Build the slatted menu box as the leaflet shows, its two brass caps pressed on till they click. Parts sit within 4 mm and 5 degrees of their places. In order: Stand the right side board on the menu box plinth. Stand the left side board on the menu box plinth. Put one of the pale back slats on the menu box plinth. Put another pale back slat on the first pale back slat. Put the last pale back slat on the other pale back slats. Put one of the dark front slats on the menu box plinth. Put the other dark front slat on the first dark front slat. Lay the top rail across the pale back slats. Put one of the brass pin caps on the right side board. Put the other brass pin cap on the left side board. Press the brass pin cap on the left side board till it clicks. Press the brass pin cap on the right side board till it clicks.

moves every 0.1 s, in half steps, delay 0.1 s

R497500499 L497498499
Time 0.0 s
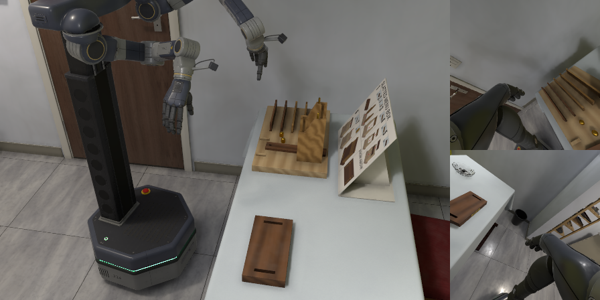C535 R458697577503600502466503406096t515488623i521606624m504606625r487607622l472604602e423672662 L528692657500600500477500403096t515512623i521394624m504394625r487393622l472396602e489613695

R497498499
R501496496499500498500
R503494491499500496500
R508490485499500492500e513504487
R511484477498502488500e517506482
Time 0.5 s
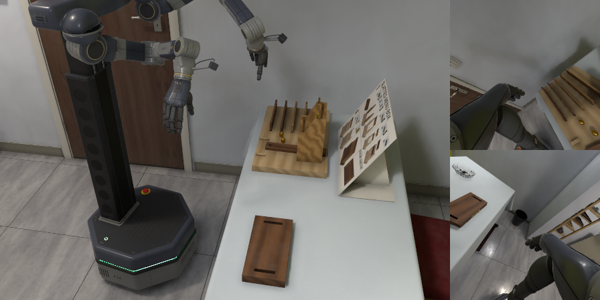C535 R459696576505600501466503406096t515488623i521606624m504606625r487607622l472604602e425673661 L528692657500600500477500403096t515512623i521394624m504394625r487393622l472396602e489613695

R515480470496502489500e522506478
R518474465495502485500e525506473
R519470458494502483500e527508468
R519464451492502482500e530508463
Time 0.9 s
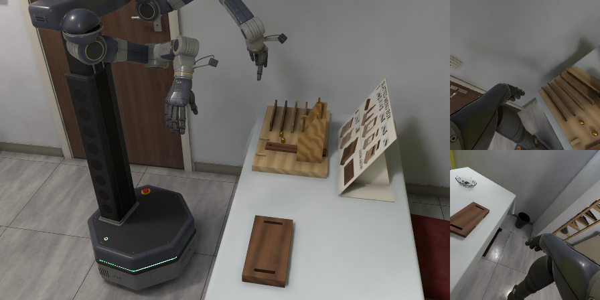C535 R464691568516599498464504407096t515488623i521606624m504606625r487607622l472604602e430674655 L528692657500600500477500403096t515512623i521394624m504394625r487393622l472396602e489613695

R522458446489500479500e530510456
R520450440488500477500e532510451
R518444435486500477500e532510445
R517438431483500476500e530512439
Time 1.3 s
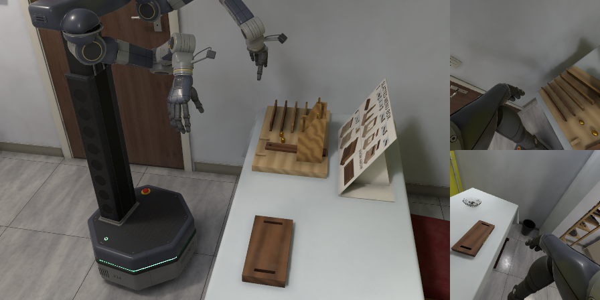C535 R469681556530595490464501407096t515488623i521606624m504606625r487607622l472604602e436676644 L528692657500600500477500403096t515512623i521394624m504394625r487393622l472396602e489613695

R514432428479500475500e528514434
R509426427477498476500e526514426 L496500501
R505420427476496479500e522514421
R501416428472496480500e516514416
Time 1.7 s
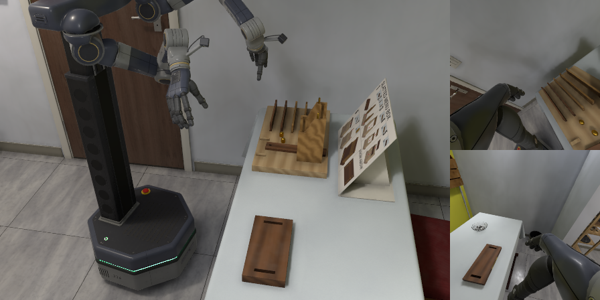C535 R473665539546585476465493407096t515488623i521606624m504606625r487607622l472604602e442678628 L528692657500600500477500403096t515512623i521394624m504394625r487393622l472396602e489613695

R498412431468496481500e509520415
R493412435467494484500e504518410
R490412438466494488500e498516406
R488414445465492491500e489516405
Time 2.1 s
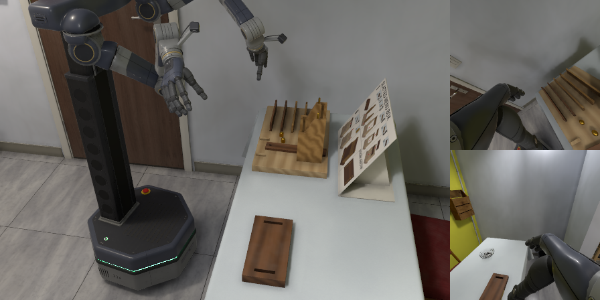C535 R473646523557572460467475409096t515488623i521606624m504606625r487607622l472604602e443681609 L528692657500600500477500403096t515512623i521394624m504394625r487393622l472396602e489613695

R486420452465490495500e480516403
R486426458465490497500e472516404
R489434466466490501500e462516407
R490446472466490507500e455516410
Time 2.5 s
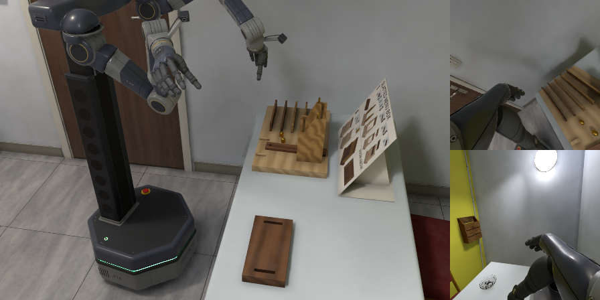C535 R471628513562558447472453416096t515488623i521606624m504606625r487607622l472604602e437684588 L528692657500600500477500403096t515512623i521394624m504394625r487393622l472396602e489613695

R492458475470488510500e446516415
R492470477472486511500e439514419
R496484480475486515500e433514426
R501500483480484515500e427516434
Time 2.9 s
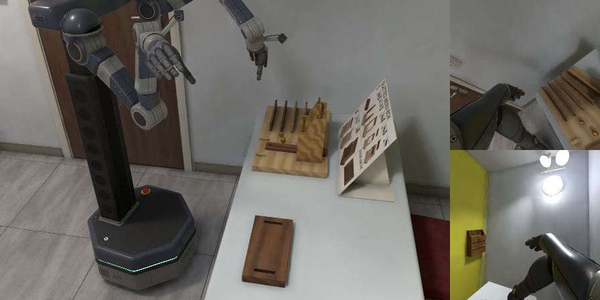C535 R470620507562551440485433427096t515488623i521606624m504606625r487607622l472604602e424687570 L528692657500600500477500403096t515512623i521394624m504394625r487393622l472396602e489613695

R511516488486480509500e420516443
R526536495499472498500e414520453
R540558507518464485500e414520464
R549570519537460473500e415518474
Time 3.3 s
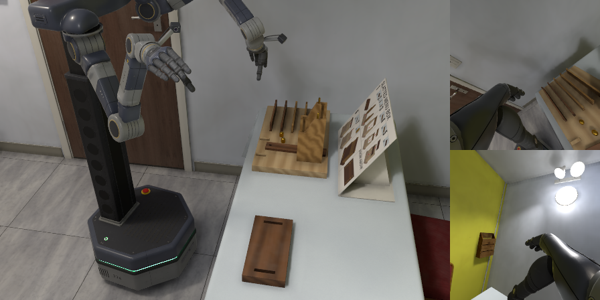C535 R475626505570551449500429430096t515488623i521606624m504606625r487607622l472604602e406691559 L527692657500600500477500403096t515512623i521394624m504394625r487393622l472396602e489613695

R544564530547462470500e420508476
R527542531542470480500e427486464
R504512524523482499500e431458445
R482492510502492518500e435434438
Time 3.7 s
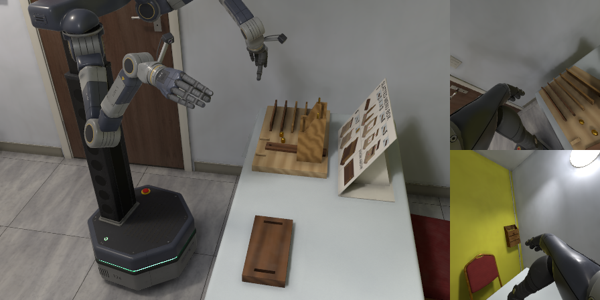C535 R483638511586548483510452413096t515488623i521606624m504606625r487607622l472604602e389689551 L528692657500600500477500403096t515512623i521394624m504394625r487393622l472396602e489613695

R470492499487500532500e436422441
R461502492484504535500e437422451
R456512487485508537500e436424460
R451520481487510538500e437424470
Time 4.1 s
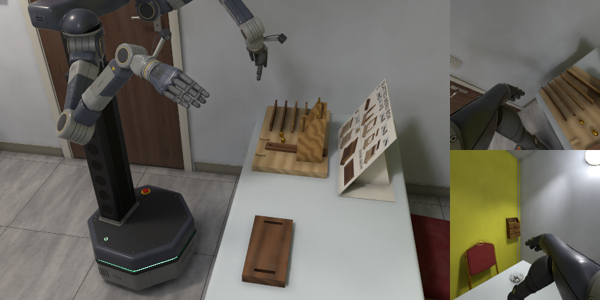C535 R476639510573565478520449417096t515488623i521606624m504606625r487607622l472604602e374672541 L527692657500600500477500403096t515512623i521394624m504394625r487393622l472396602e489613695

R446526478489512537500e440426480
R441528476493512536500e443432488
R437530475495514535500e449436494
R435530476496516533500e453440499
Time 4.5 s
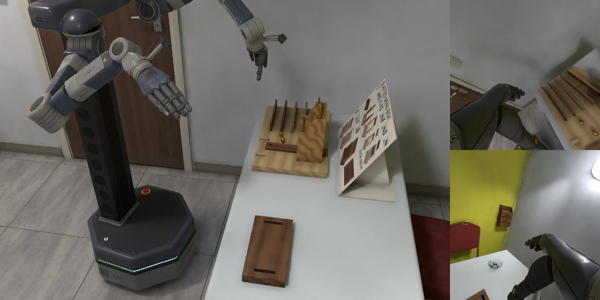C535 R463646504550580467527450418096t515488623i521606624m504606625r487607622l472604602e361658538 L527692657500600500477500403096t515512623i521394624m504394625r487393622l472396602e489613695

R438528479498514530500e456444502
R440524480498514526500e461452505
R443520481498514524500e470458506
R449518486499512522500e475464506
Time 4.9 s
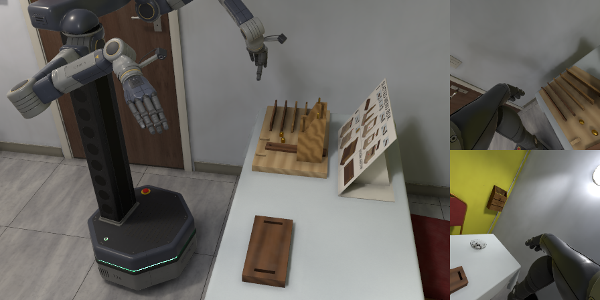C535 R449653498527588461528454416096t515488623i521606624m504606625r487607622l472604602e352647539 L527692657500600500477500403096t515512623i521394624m504394625r487393622l472396602e489613695

R456514489499510517500e483470506
R466510493500508513500e487478504
R475506496501506508500e491484503
R485502499e496490501
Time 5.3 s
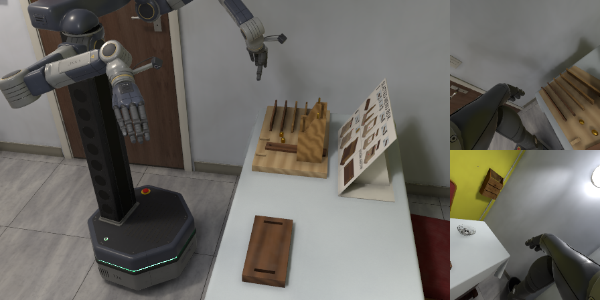C535 R440656495514590460527457414096t515488623i521606624m504606625r487607622l472604602e348642541 L527692657500600500477500403096t515512623i521394624m504394625r487393622l472396602e489613695

R492500503
R497498505499500503500
hold
R499498503500500500500
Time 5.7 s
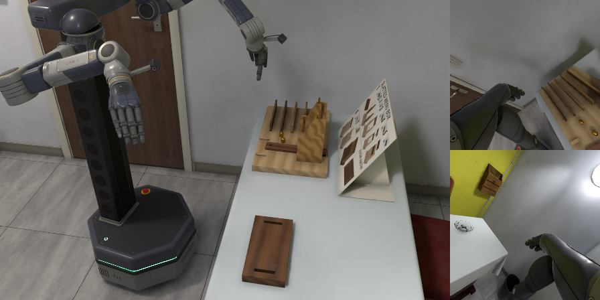C535 R438656495512591460527458413096t515488623i521606624m504606625r487607622l472604602e348641541 L527692657500600500477500403096t515512623i521394624m504394625r487393622l472396602e489613695

R499498503
hold
L497500503499504503500
L497504503500508506500
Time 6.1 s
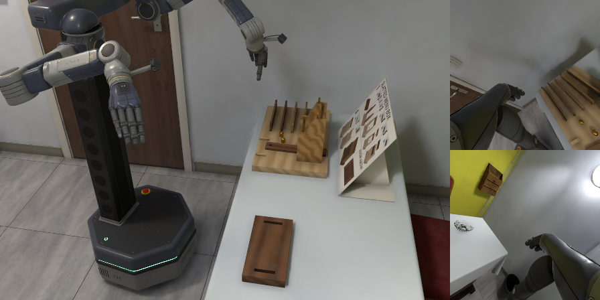C535 R438656495512591460527458413096t515488623i521606624m504606625r487607622l472604602e348641541 L527692657500600500477500403096t515512623i521394624m504394625r487393622l472396602e489613696

L495508504499512509500
L492510503498514511500
L491510503499518515500
L490512501498524518500
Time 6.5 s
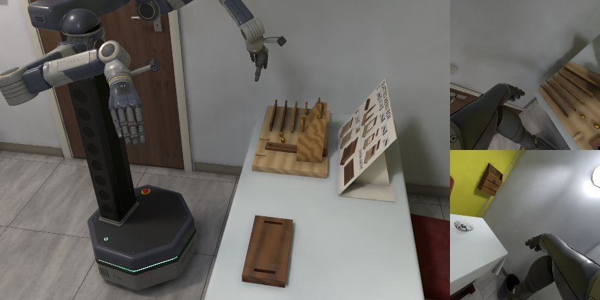C535 R438656495512591460527458413096t515488623i521606624m504606625r487607622l472604602e348641541 L526694657492600499468497405096t515512623i521394624m504394625r487393622l472396602e490614697

L488516502496528520500
L486516503495532523500
L486516503496536525500e508520518
L485518505494540525500e510524522
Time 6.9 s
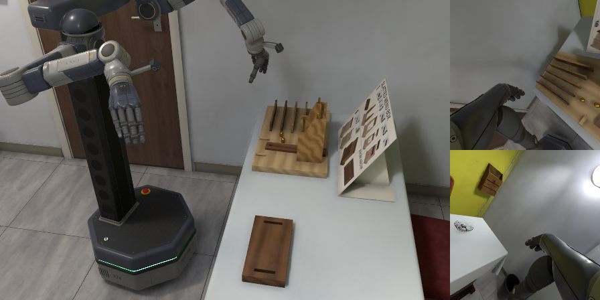C535 R438656495512591460527458413096t515488623i521606624m504606625r487607622l472604602e348641541 L523697657476597501448488415096t515512623i521394624m504394625r487393622l472396602e491617701

L482518504492542528500e508524525
L482516504492546528500
L481514506490550527500
R499498503 L481512506490554527500
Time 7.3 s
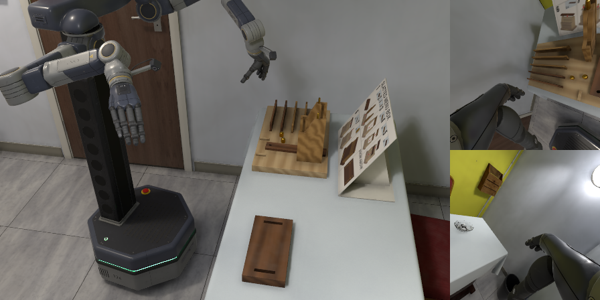C535 R438656495512591460527458413096t515488623i521606624m504606625r487607622l472604602e348641541 L519701657457590508428471438096t515512623i521394624m504394625r487393622l472396602e492621707

L481512506490556527500
L484510508487558525500e505530534
L486508509485562524500
L487506511484564522500
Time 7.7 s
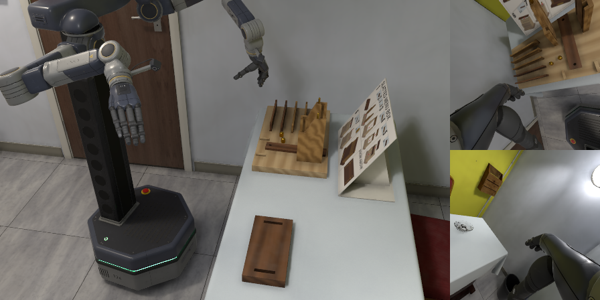C535 R438656495512591460527458413096t515488623i521606624m504606625r487607622l472604602e348641541 L515703659446581522416451476096t515512623i521394624m504394625r487393622l472396602e493626714

L487506511484566520500
L489504510480566517500e498532539
L491502510479568513500e496536544
L493500511476568510500
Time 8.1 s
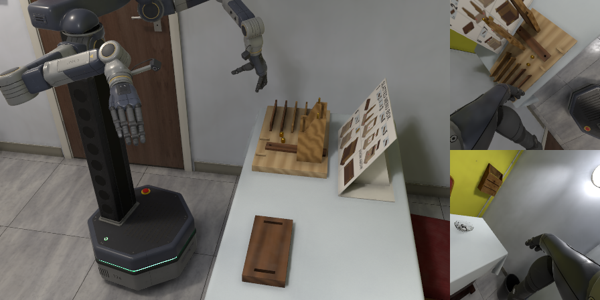C535 R438656495512591460527458413096t515488623i521606624m504606625r487607622l472604602e348641541 L513704661450578538424439524096t515512623i521394624m504394625r487393622l472396602e493632723

L497498509475568506500
L496498508473566503500
L498496507470564499500
L500492506468562494500
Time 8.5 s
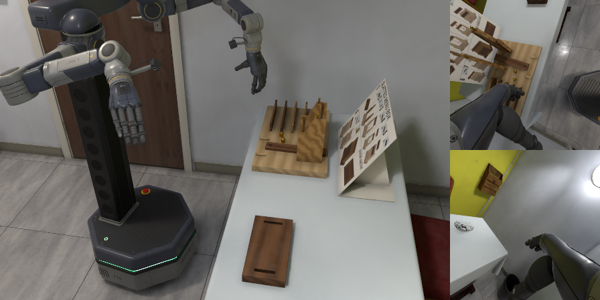C535 R438656495512591460527458413096t515488623i521606624m504606625r487607622l472604602e348641541 L513704663468584543451446568096t515512623i521394624m504394625r487393622l472396602e490639733

L503488503468560487500
L505484503467558484500e475530546
L507480502468554479500e473528545
L509476501468550475500e472526543
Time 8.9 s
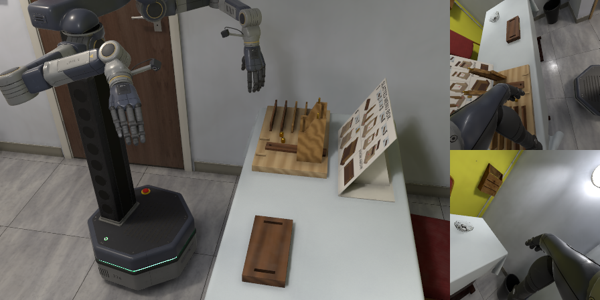C535 R438656495512591460527458413096t515488623i521606624m504606625r487607622l472604602e348641541 L515701662494595530484470594096t515512623i521394624m504394625r487393622l472396602e485645744

L511472501470544472500e470530542
L513464502470540468500e468530538
L514462504473536465500e468526536
L513462506477532463500e470522531
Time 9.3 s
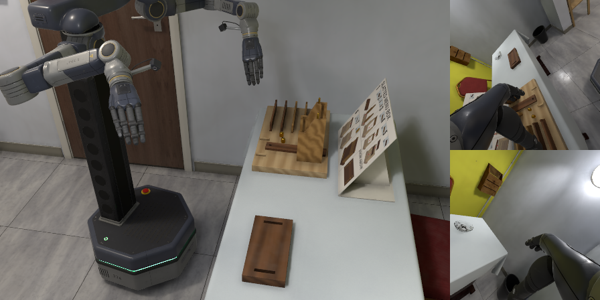C535 R438656495512591460527458413096t515488623i521606624m504606625r487607622l472604602e348641541 L519695661522597504512493599096t515512623i521394624m504394625r487393622l472396602e478652753

L513460506479528463500e471522527
L515460506482524464500e472520524
L513460508484520465500e475520519
L511460509485516467500e473522520
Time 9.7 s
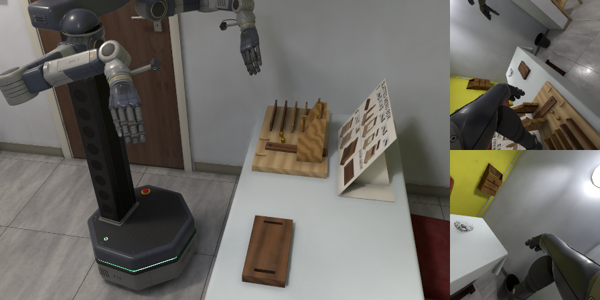C535 R438656495512591460527458413096t515488623i521606624m504606625r487607622l472604602e348641541 L523686661547587483531501595096t515512623i521394624m504394625r487393622l472396602e471656759

L510464509488514470500e476518517
L508468512491510473500e481510513
L508470510492508475500e484510510
L505476509493506479500e485514507
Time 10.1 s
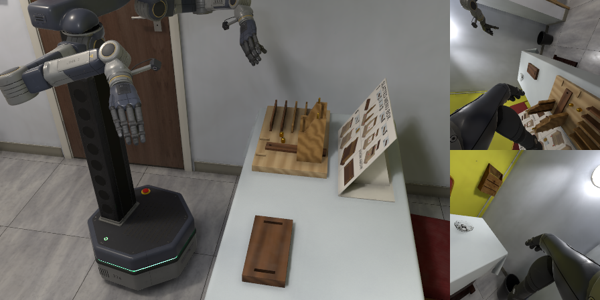C535 R438656495512591460527458413096t515488623i521606624m504606625r487607622l472604602e348641541 L526677663563572471541502591096t515512623i521394624m504394625r487393622l472396602e466659763

L503482508495504485500e489508506
L502486506497504491500
L501490504500502494500
hold
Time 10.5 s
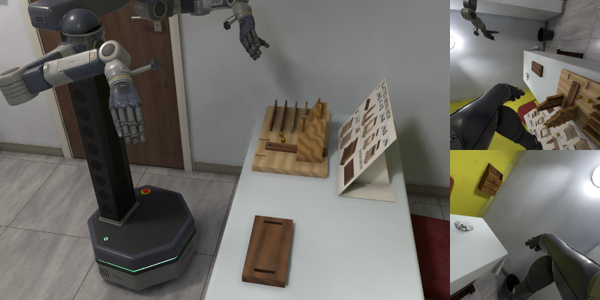C535 R438656495512591460527458413096t515488623i521606624m504606625r487607622l472604602e348641541 L528673664568565466544500590096t515512623i521394624m504394625r487393622l472396602e464660764

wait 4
L497498503
hold
hold
hold
B501498501
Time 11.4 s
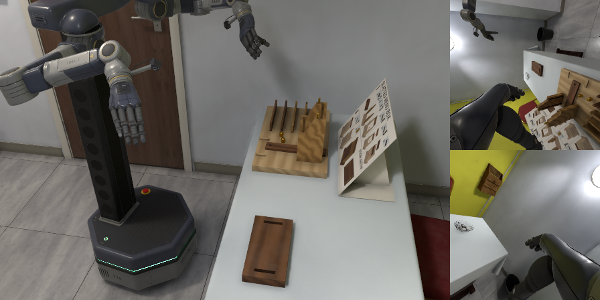C535 R438656495512591460527458413096t515488623i521606624m504606625r487607622l472604602e348641541 L528673664569564467544500590096t515512623i521394624m504394625r487393622l472396602e464660764

B505493503
B510484506
L499500496500500500500 B516476510
L499500490 B521468513
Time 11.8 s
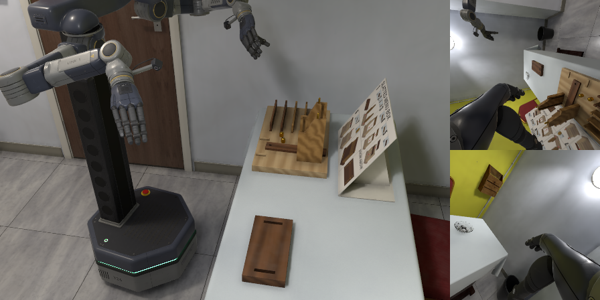C535 R441655492513591460528458414096t515488623i521606624m504606625r487607622l472604602e352641533 L529673662569564467543500590096t515512623i521394624m504394625r487393622l472396602e464660758

B526462515
B530456517
B533452520
B535448522
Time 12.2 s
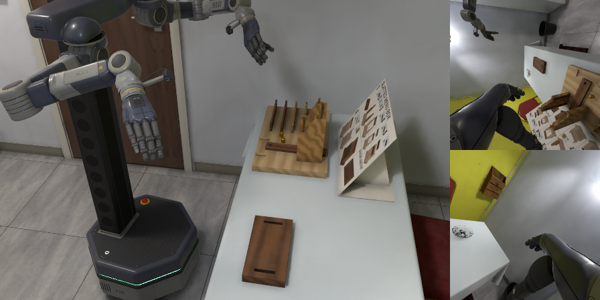C535 R454656473515591461532458415096t515488623i521606624m504606625r487607622l472604602e363641509 L533673647571564471538500592096t515512623i521394624m504394625r487393622l472396602e464660740

B537446522
B538444523
B538444523
B537445522
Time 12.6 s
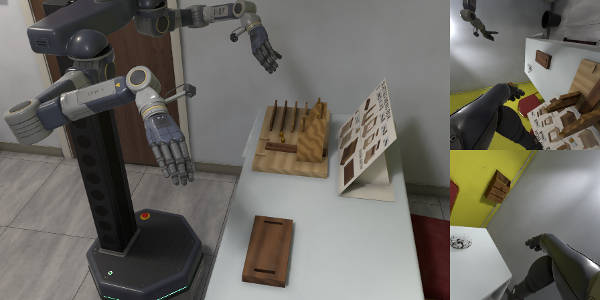C535 R474656450518591462538458418096t515488623i521606624m504606625r487607622l472604602e381641480 L540673629573564476531500595096t515512623i521394624m504394625r487393622l472396602e464660717

B535447521
B533451520
B530456519
B526461516
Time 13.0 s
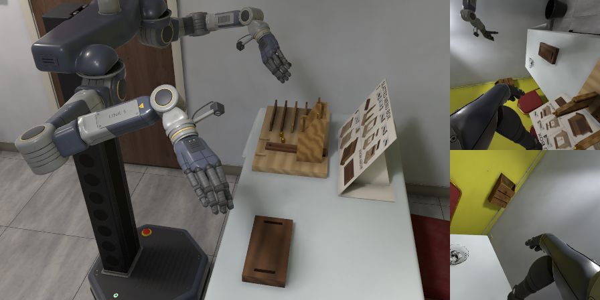C535 R493657429520591463543458420096t515488623i521606624m504606625r487607622l472604602e397641455 L548673612574564481525500597096t515512623i521394624m504394625r487393622l472396602e466660696

B522467513
B517475510
B511483507
B506491504
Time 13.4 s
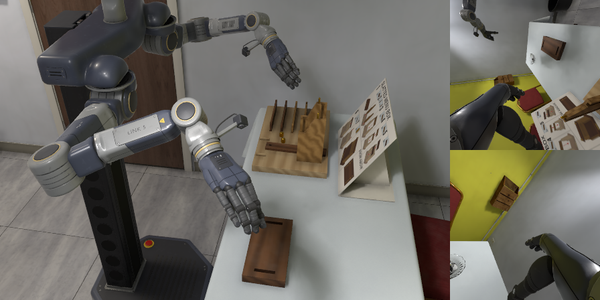C535 R505657418521591464546458422096t515488623i521606624m504606625r487607622l472604602e407641441 L553673603575564484522499598096t515512623i521394624m504394625r487393622l472396602e468660685

hold
hold
hold
hold
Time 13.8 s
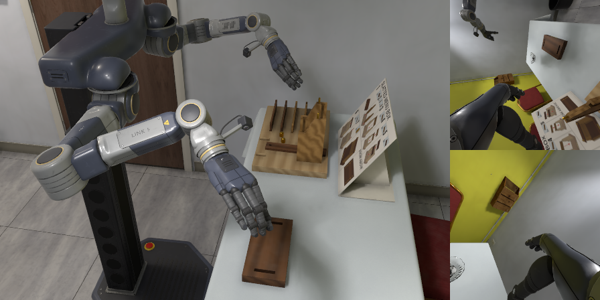C535 R506656418522591464547458422096t515488623i521606624m504606625r487607622l472604602e407641441 L553673603575564484521500598096t515512623i521394624m504394625r487393622l472396602e468660685

hold
hold
hold
hold
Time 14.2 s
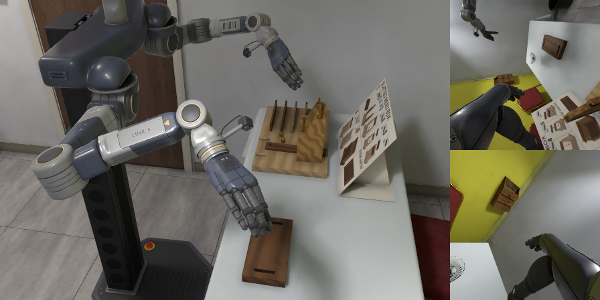C535 R506657417521591464547458422096t515488623i521606624m504606625r487607622l472604602e408641441 L553673602575564484521500598096t515512623i521394624m504394625r487393622l472396602e468660685

R496498502 L498500502
R498508502e502510500 L498508502e502510500
R498526500e504526500 L498524500e502526500
R500540500e502540500 L498540500e502540500
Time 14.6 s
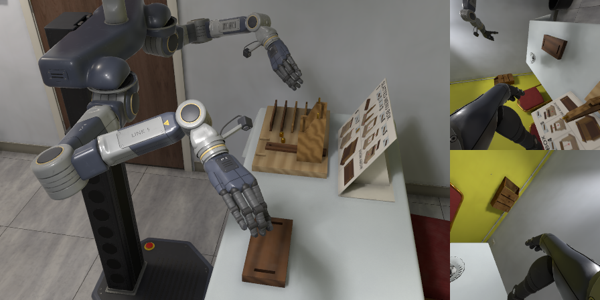C535 R506658418521591464547458422096t515488623i521606624m504606625r487607622l472604602e408644441 L553675603575564484521500598096t515512623i521394624m504394625r487393622l472396602e468663685

R498548500e502548500 L498548500e500548498
R498550502e502548500 L498552502e498550498
R496544502e502544500 L498546502e500546498
R496536500e502538500 L498536500e502538500
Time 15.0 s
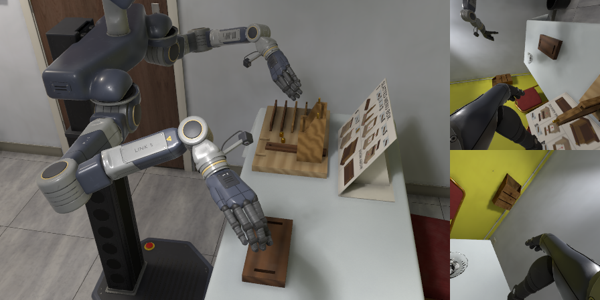C535 R506669418521591464547458422096t515488623i521606624m504606625r487607622l472604602e407655441 L553686603575564484521500598096t515512623i521394624m504394625r487393622l472396602e468674685

R498522500e504528500 L496522500e506528501
hold
L498500500
hold
